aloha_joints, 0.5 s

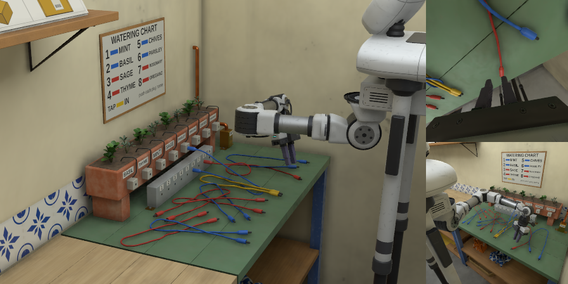R joints -17 91 95 109 -108 -93 112, 547 -254 69, -31 15 -94, -41 -91 -1, 21. Torso joints 610. Base. Camera -127 1947 928, 39 -86 -33, -91 -41 1
[-0.296, 1.585, 1.665, 1.904, -1.877, -1.622, 1.958, 0.19, 0.610, 0.000, 0.000, 0.000]

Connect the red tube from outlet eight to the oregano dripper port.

[-0.259, 1.580, 1.685, 1.946, -1.857, -1.618, 2.000, 0.18, 0.608, 0.000, 0.000, 0.000]
